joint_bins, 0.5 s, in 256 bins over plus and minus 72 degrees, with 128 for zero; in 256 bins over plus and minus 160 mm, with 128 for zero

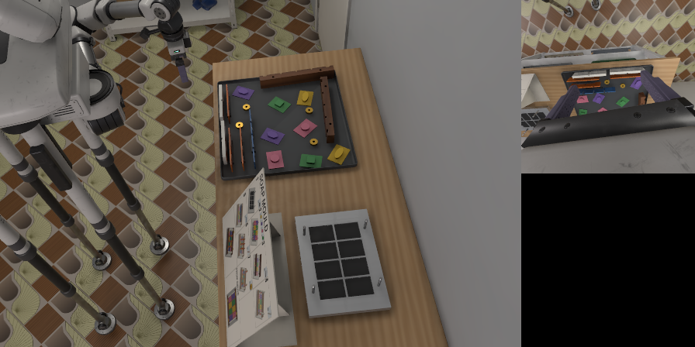R joints -104 96 61 133 64 106 145, 483 185 312, 0 0 -100, 0 100 0, 110. Torso joints 683. Base. Camera 542 -995 1336, 7 56 -82, 97 -22 -7

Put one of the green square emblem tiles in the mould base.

128 128 128 128 128 128 128 255 128 175 63 128
